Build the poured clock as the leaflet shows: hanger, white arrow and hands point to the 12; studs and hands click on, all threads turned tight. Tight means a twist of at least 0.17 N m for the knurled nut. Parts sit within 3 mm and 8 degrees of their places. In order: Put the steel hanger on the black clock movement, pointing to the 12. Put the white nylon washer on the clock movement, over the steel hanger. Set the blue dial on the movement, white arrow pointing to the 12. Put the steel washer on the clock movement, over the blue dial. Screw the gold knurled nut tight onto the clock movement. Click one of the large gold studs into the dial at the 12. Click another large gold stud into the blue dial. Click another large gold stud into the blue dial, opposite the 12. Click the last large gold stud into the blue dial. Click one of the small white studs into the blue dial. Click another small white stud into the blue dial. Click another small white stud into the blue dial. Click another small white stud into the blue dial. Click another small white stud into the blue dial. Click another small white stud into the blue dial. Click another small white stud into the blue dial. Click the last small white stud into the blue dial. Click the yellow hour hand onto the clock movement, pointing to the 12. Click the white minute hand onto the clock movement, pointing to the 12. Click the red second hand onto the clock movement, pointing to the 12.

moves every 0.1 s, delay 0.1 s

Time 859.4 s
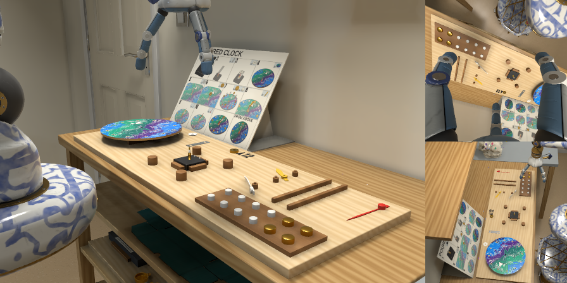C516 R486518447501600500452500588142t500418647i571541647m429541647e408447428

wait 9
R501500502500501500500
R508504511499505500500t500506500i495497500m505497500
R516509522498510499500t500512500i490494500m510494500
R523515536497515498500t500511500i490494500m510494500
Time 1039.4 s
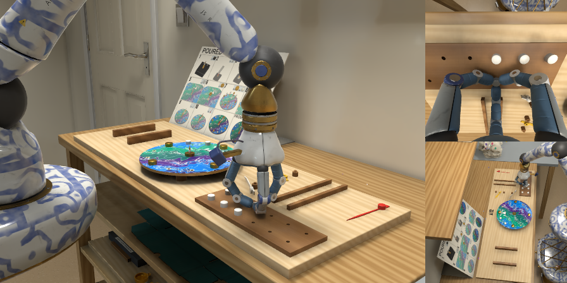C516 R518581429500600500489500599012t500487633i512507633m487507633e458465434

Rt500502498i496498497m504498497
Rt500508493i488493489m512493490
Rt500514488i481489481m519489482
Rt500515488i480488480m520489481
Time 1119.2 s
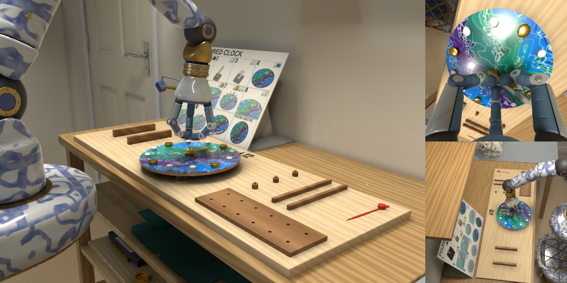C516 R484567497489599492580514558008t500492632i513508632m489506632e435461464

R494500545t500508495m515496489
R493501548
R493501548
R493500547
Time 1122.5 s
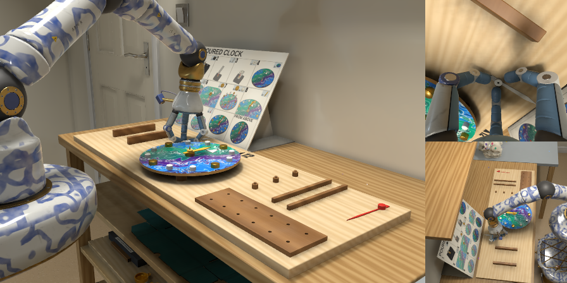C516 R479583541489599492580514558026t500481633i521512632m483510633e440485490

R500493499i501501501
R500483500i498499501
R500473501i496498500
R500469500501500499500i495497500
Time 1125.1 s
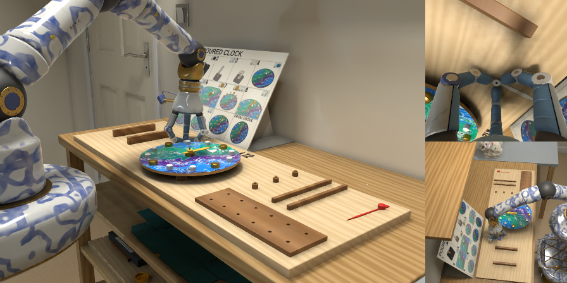C516 R479583542491599495584510553017t500483632i514508632m485508632e438484490

Ri496498501
Rt500504500i501501500m504498500
Rt500504500i501501500m499501500
Rt500504500
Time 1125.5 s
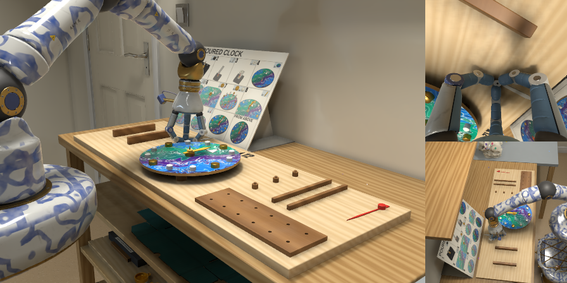C516 R479583542491599495584510553011t500488632i512507633m488507633e438484490

Rt500504500
Rt500500499i497498498m504497498
Rt500500499i496497497m506496497
R500502500
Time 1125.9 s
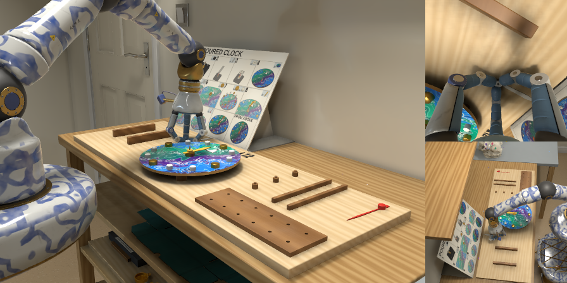C516 R479583542491599495584510553009t500491632i512508632m487508632e438484490

R499498500t500502499i495498498
R499494500m506498497
R500488500t500503499i493497497m507497497
R500483499t500503498i493497496m507497496
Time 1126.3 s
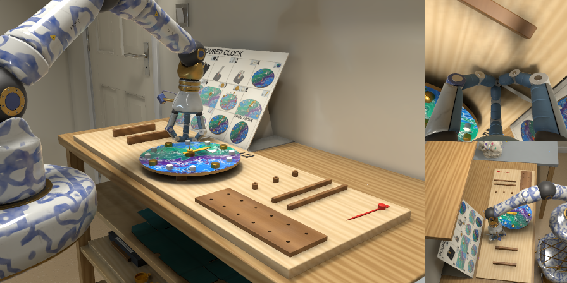C516 R479583542491599494584510553009t500490631i513507632m488506632e438484490

R501475497t500504498i492496495m508497495
R501467493t500505497i491496494m509497494
R503470478i490496493m510496493
R506479460499499501500i490495493
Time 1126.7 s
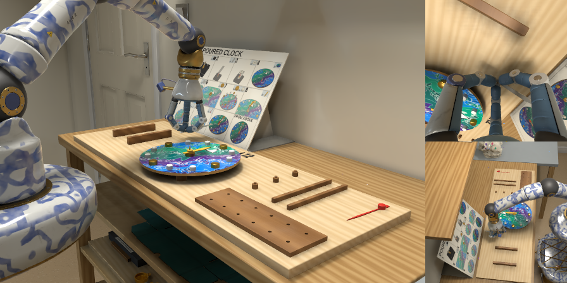C516 R479572540491599495584510553008t500491632i512507632m489506632e437479487

R507489449499498501500t500506496i489495492m511495492
R508496445499498501500i488494492
R508499444499497501500i488494491m513495491
R508500444499497502500t500507495i487494490m513494490
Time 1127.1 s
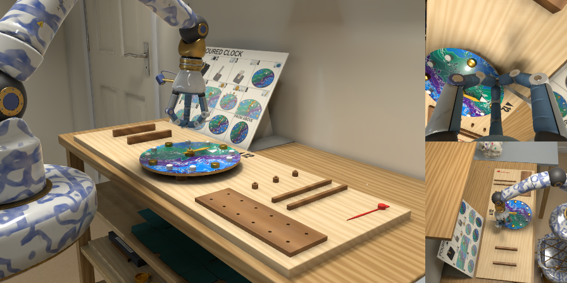C516 R482567521491599494583511554008t500491632i512507632m488506632e435467475

R507500448498498502500
R506501454498498501500
R504503465499498501500
R503506477499498501500
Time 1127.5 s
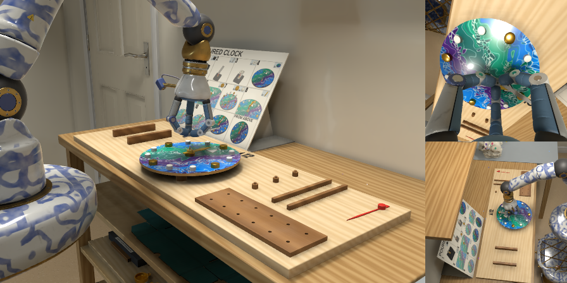C516 R484567499490599493581513557008t500491631i512507632m488506632e435461465

R502505488i486493489m514494489
hold
hold
R500500500
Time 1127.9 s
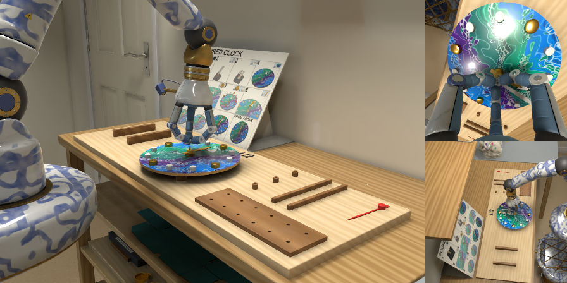C516 R485569493489599492580514559008t500491631i512507632m488506632e436460463

hold
R500501500500497501500
R500503500501495502500
R500504500502495501500
R500505499
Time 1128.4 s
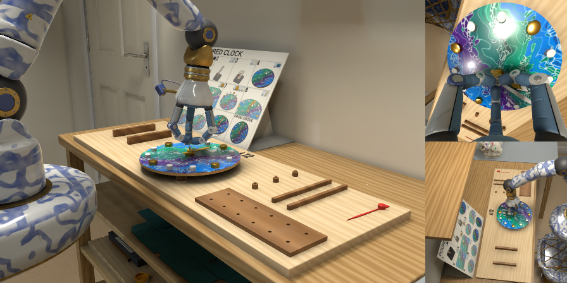C516 R485569493488599492577515561008t500491631i512507632m488506632e437461463

R499505499
R499504500
R500504500t500507496m515495489e500502506
R500504500e500502506
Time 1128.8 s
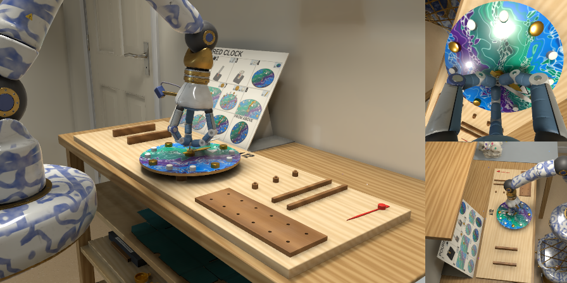C516 R485571492488599493576514563008t500491631i512507632m488506632e437461463

Re501502503
hold
hold
R501503501
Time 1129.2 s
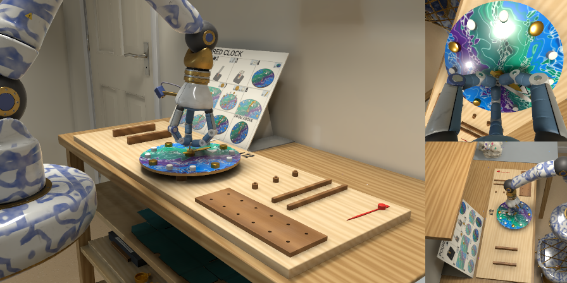C516 R485571492488599493576514564008t500491631i512507632m488506632e437461463

R502502501
R501502502
R499502502
R497502500
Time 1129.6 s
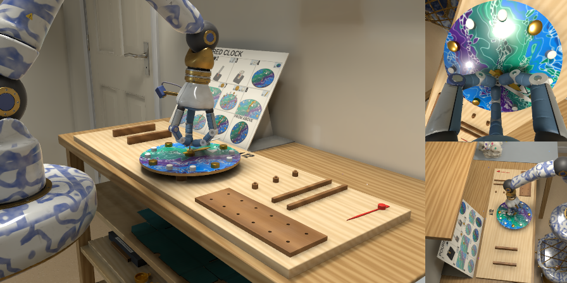C516 R485571493488599493576514563008t500491631i512507632m488506632e437461464

R497502499
R497502498t500506497
R499502497
R500502497
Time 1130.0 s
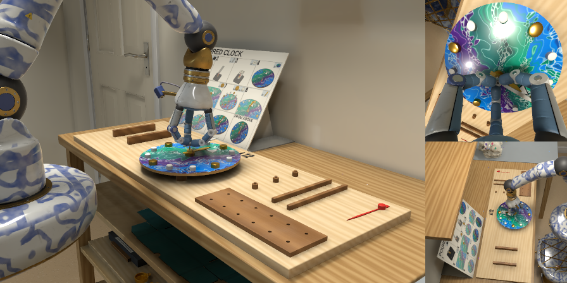C516 R485571493488599493576514564008t500491631i513507632m489506632e436461463

R502501498
R503500499
R504500501i485494488m515496488
R503500502
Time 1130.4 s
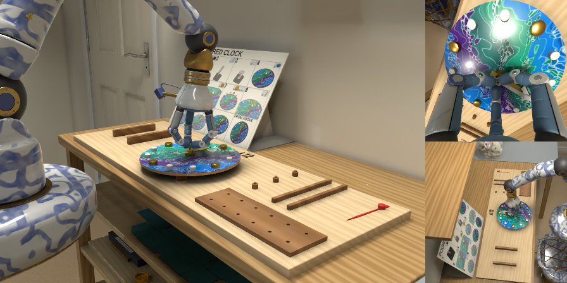C516 R485571492488599493576514564008t500491632i513506632m489506632e437461463

R502500502
R502500502i484495488m514495490
R502501502
hold
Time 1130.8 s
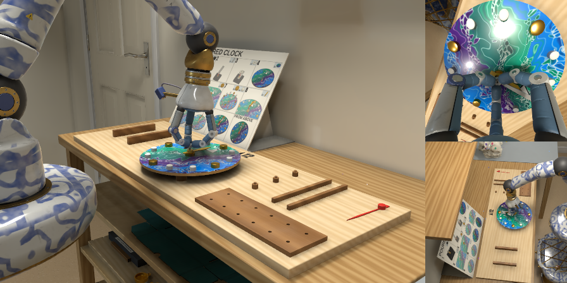C516 R485571492488599493576514563008t500490632i514505632m490506632e437461464

hold
R501502501
R501504501
Ri483496487m513495490
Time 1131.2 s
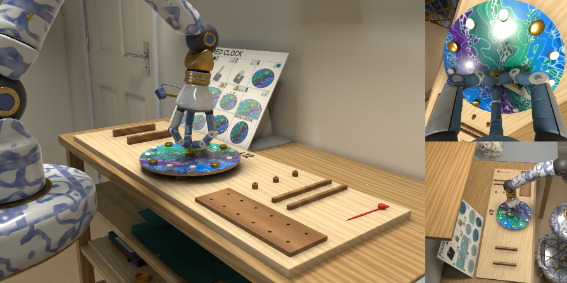C516 R485572492488599493576514563008t500490632i514505632m490506632e437461464

hold
hold
R502503501
R502502501
hold
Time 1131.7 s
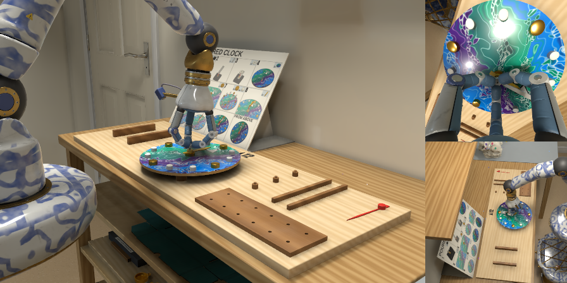C516 R485572493488599493576514564008t500490631i514505632m490506632e437461464

hold
R500502501
R498502500
hold
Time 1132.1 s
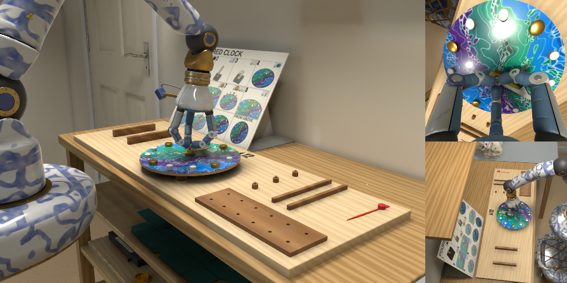C516 R485572493488599493576514563008t500490631i513506632m490506632e437461464

hold
R501502499
R503502499
R503502499
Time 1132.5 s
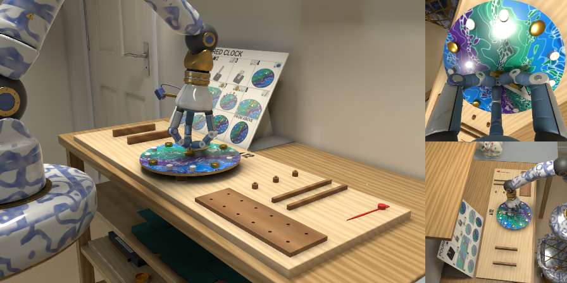C516 R485572492488599493576514564008t500491631i513506632m490507632e437461464

Rt500506497i483496487
R501502501
R500502503
hold
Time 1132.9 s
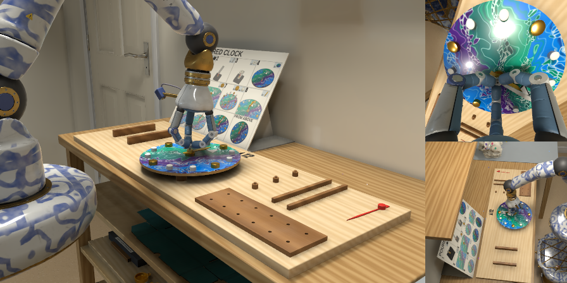C516 R485572492488599493576514563008t500490632i513506632m489507632e437461464

R500502502
R501502501i482496487
R501502500
R501503500
R501504500
hold
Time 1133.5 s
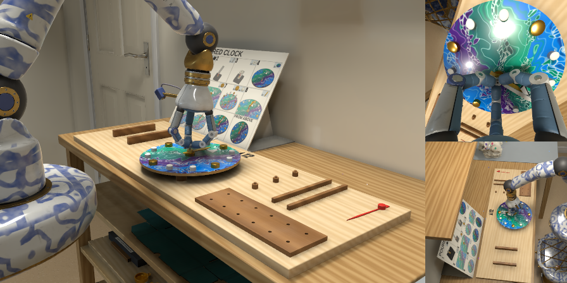C516 R485572492488599493576514564008t500490631i513506632m489507632e437461464

hold
R500503499
R499502499i482497487m513494491
R499502499
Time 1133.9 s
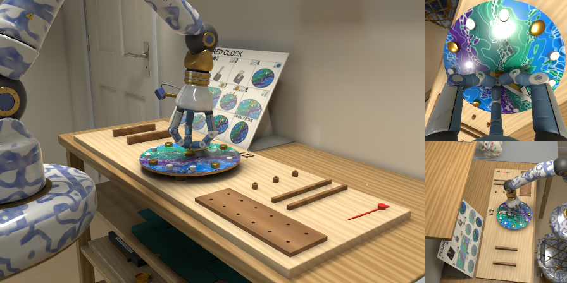C516 R485572492488599493576514564008t500491631i513507632m489507632e437461464

hold
R502502500
R504502501
R504502501i482495486m514494490
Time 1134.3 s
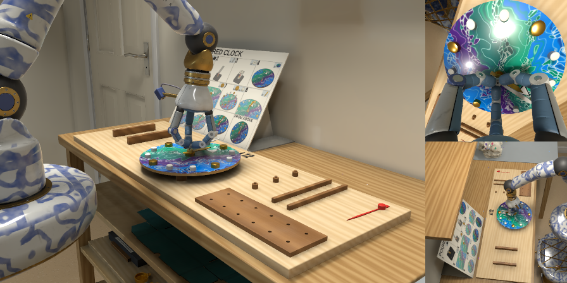C516 R485572492488599493576514564008t500491632i512507632m489507632e437461464

Ri483496487
R501502501
R499502501
R498502502
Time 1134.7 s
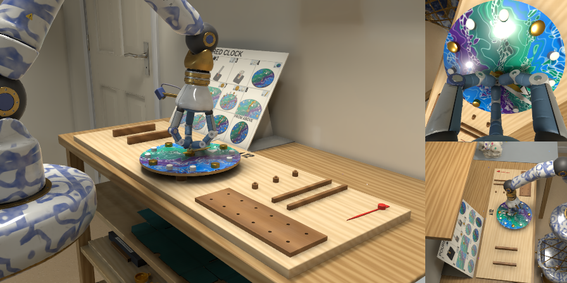C516 R485572492488599493576514564008t500490632i512507632m489506632e437461464

R499502501
R501502499
R503502497
hold
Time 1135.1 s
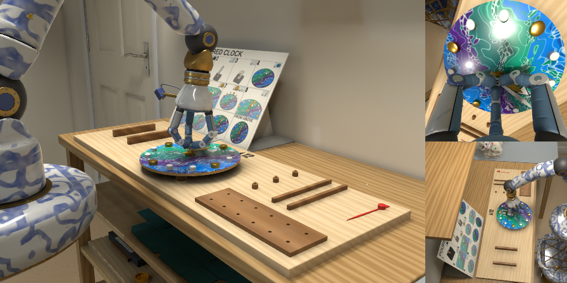C516 R485572492488599493576514564008t500491632i512507632m488506632e437461464

hold
R502502499
R501502500
R501503501
hold
R501504500
hold
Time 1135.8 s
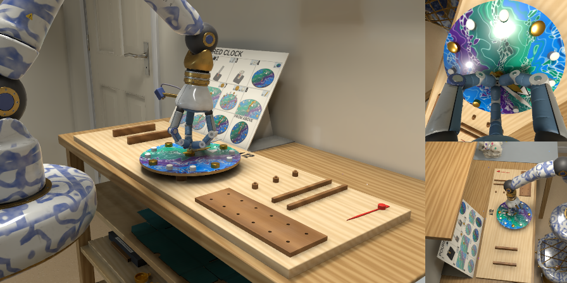C516 R485572492488599493576514564008t500491632i512507632m488506632e437461464

hold
R502503501
R503502501
R502502502t500505498i484495488m516496489
R501502502
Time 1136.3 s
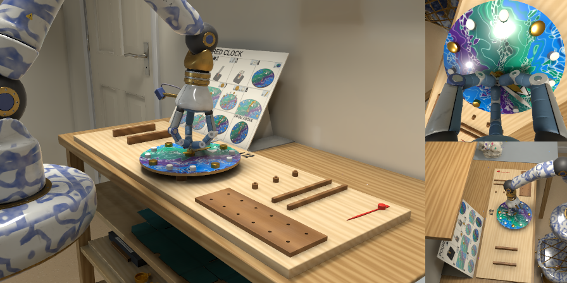C516 R485572492488599493576514564008t500490632i512507631m488506632e437461464

R500502501
R499502500
R499502499
R500502498
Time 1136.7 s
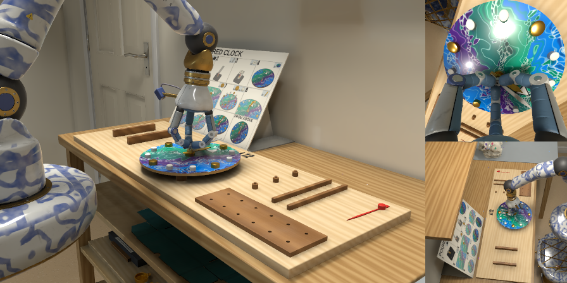C516 R485572492488599493576514563008t500490632i512507631m488506632e437461464

R501502498
R503501498
R504501499
R504501500
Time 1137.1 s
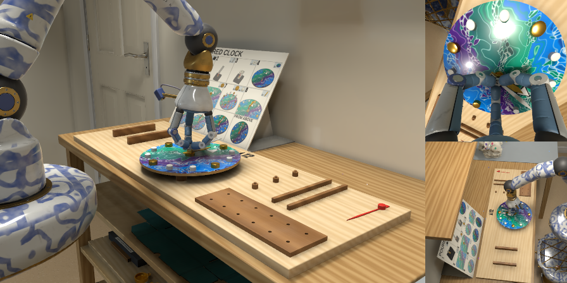C516 R485572492488599493576514564008t500491632i512507632m488506632e437461464

R504500501
R503500502
R502500502
R501500502
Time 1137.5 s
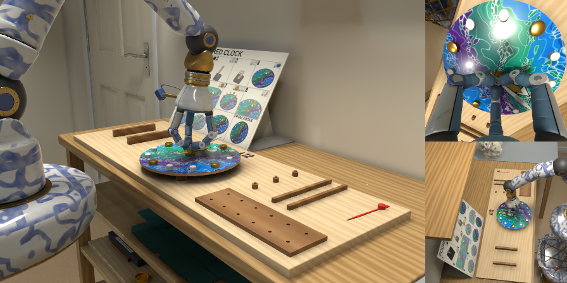C516 R485572493488599493576514564008t500490633i512507631m488505632e438461464

R500500502t500506496i485495489m516497489
R499500501
R499501500
R499502500
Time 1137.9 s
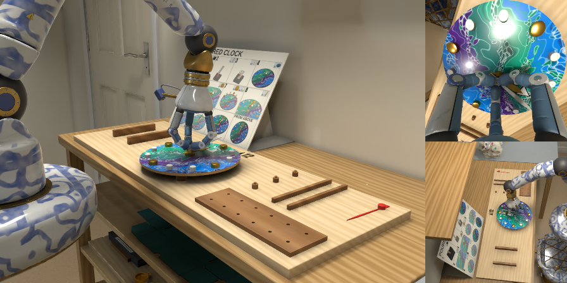C516 R485572493488599493576514563008t500490632i512507631m488506632e437461464

hold
hold
hold
R500502500
R500503500
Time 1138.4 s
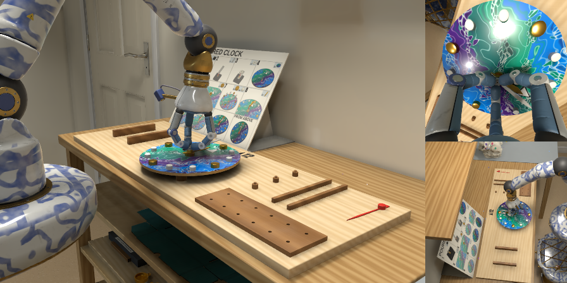C516 R485573493488599493576514563008t500490632i512507632m488506632e437461464

hold
hold
R500502500500498501500m516498489
R500501500500496501500
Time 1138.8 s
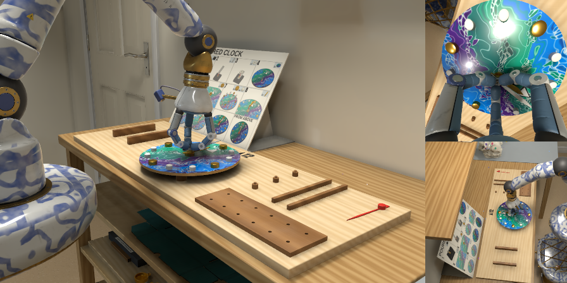C516 R485573493488599493576514563008t500490632i512507632m488506632e437461464

R500503500500496500500
R500505500
R500506500
R500507500
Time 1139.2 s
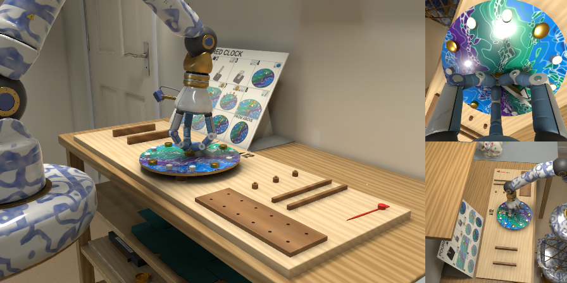C516 R485573493488599492573514567008t500491632i512507632m488506632e438461464

R500507500
hold
R500501500t500508495i488492491m513493491
R500497500
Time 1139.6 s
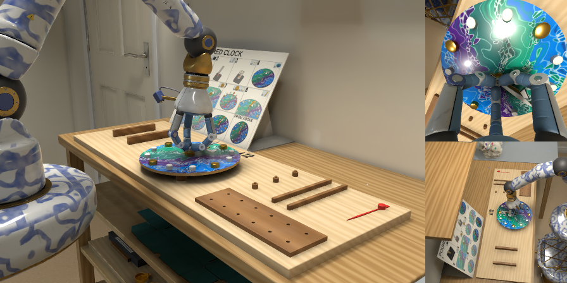C516 R485573493488599493573514567009t500490631i512507631m488506631e438462464

R500496500
hold
hold
hold
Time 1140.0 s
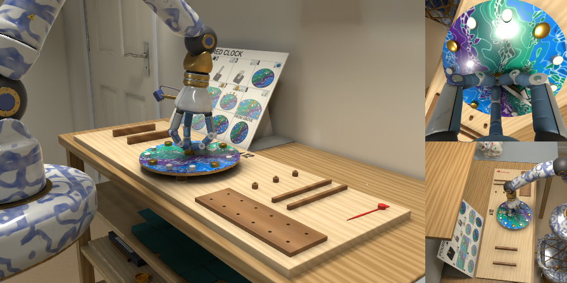C516 R485573493488599492573514567008t500490632i512507632m488506632e437461464

R501500500t500504497i493496495m507497495
R500501500t500500501i499500500m501500500
R500501500t500499500i501501500m499500500
R500498500t500498500i502501500m498501500
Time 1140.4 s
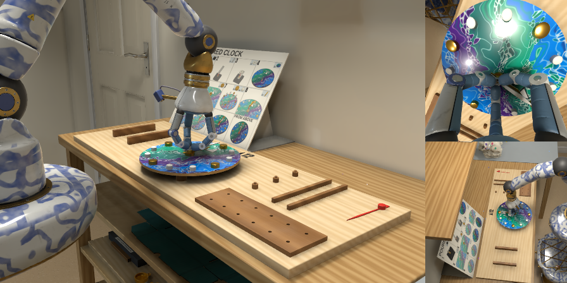C516 R485573493488599492573514567008t500490632i512507632m488506632e438461464

R500492500t500497500i503501500m498502500
R502485499t500494500i504502500m496503500
R512480496t500492500i505503500m496503500
R526481492500499500500i503502500
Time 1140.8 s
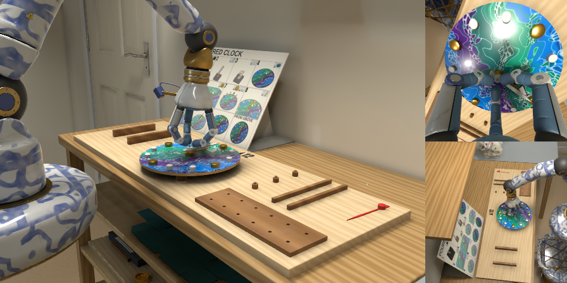C516 R485570493488599492573514567015t500487632i515508632m486508632e437460463

R543489486500498499500
R557499481500497499500
R563504479500497499500
R564505479501497499500t500499501
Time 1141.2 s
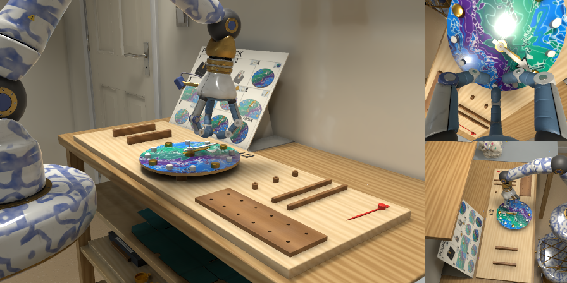C516 R502565487489599492571513569023t500481632i517510632m483509632e444464462

R564505479501497498500
R564506479
R561505481500498498500
R556505483500497497500
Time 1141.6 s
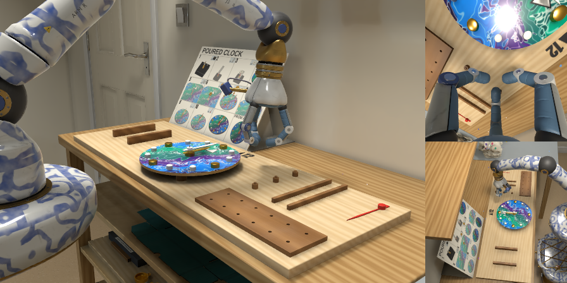C516 R528566477490599492569513571024t500480633i517510632m483510633e462477461

R545504486501497497500
R532503490501498498500
R517501495
hold
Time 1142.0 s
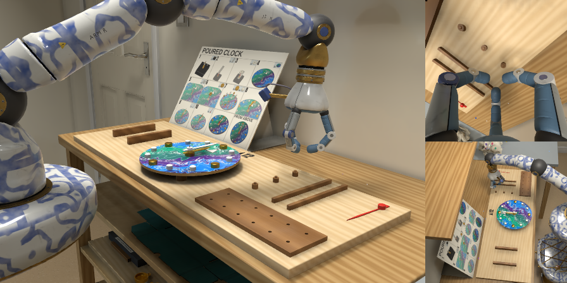C516 R548568471492599492567511574024t500480633i517510632m483510633e475492457

hold
R500500500
hold
B500494500
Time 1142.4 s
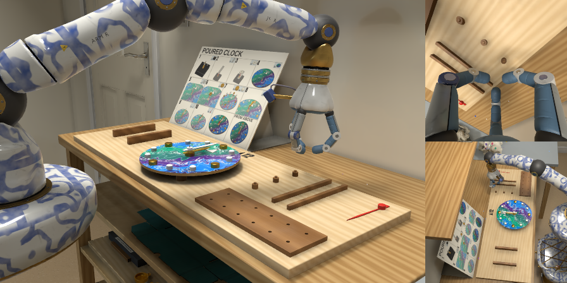C516 R549568470493599492567510574024t500480633i517510632m483510633e476493457

B500483500
B501471500
B501461500
B501453500
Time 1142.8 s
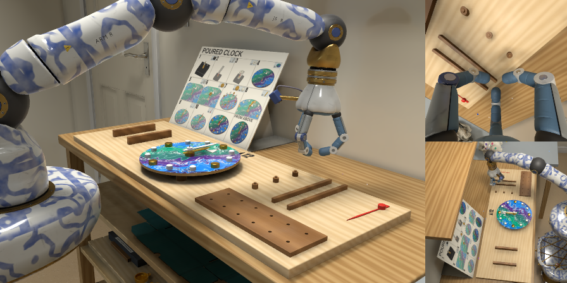C516 R553568465493599492567510574024t500480633i517510632m483510633e480493451

B501448500
B501446500
B501447500
B501452500
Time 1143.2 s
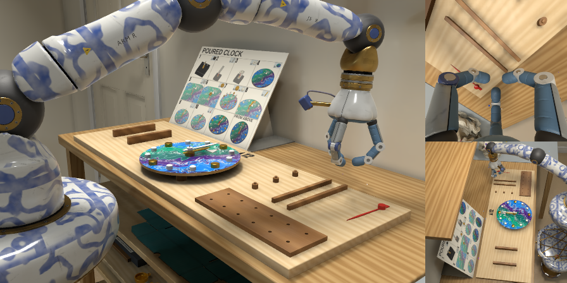C516 R566568448493599492567510574024t500480633i517510632m483510633e492493435

B501459500
B501469500
B501480500
hold
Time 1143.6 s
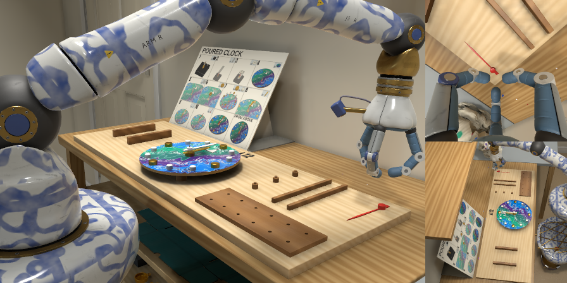C516 R577568434493599492567510574024t500480633i517510632m483510633e503493421

hold
hold
hold
R500512498500516500500
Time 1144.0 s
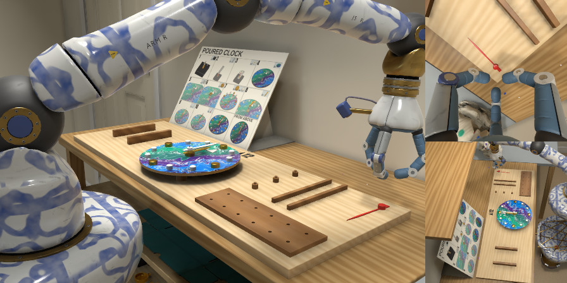C516 R578568433493599492567510574024t500480633i517510632m483510633e504493419

R500524497500530500500
R500532497500523500500
R500532498500509500500
R499524499
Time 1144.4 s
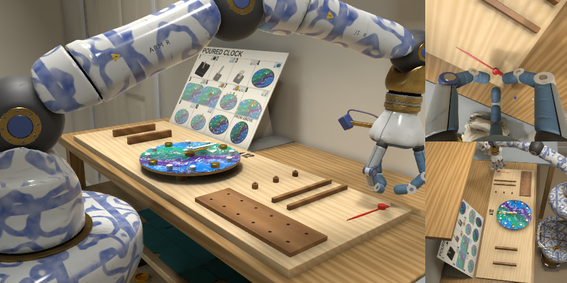C516 R578576432491599495584510553024t500480633i517510632m483510633e506497419

R499515499
R500506500
Ri500500501
R500502500
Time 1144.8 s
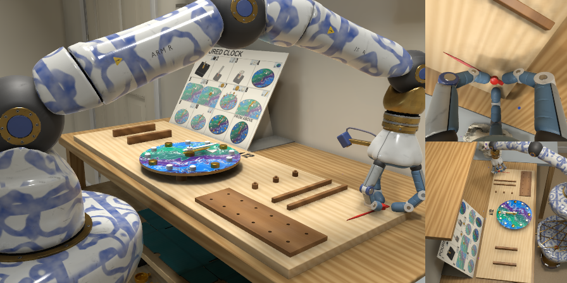C516 R578583432491599495585510551024t500480633i517510632m483509632e507499420

R499502500m499501501
Rm499502501
hold
Rt500504500i497498501m503499501
Rt500505500m504499501
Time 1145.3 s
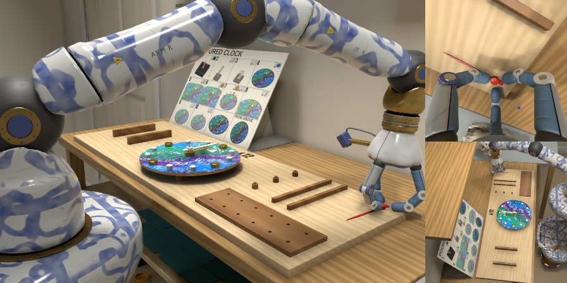C516 R578583432491600495585510551023t500480633i517510632m483509632e507499420

Rt500505500i496498501
Rt500504500i496498500m504498500
Rt500504500i496498500m504498500
Rt500504500i501501500
